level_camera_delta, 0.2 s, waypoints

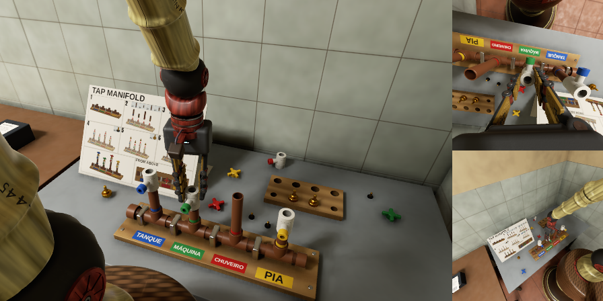R -71 462 505, 0 100 -1, -99 0 12, 31. Base. Camera 638, 1 57 82, 100 -2 0

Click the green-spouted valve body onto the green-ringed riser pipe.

R500505500500500500469 B500500500
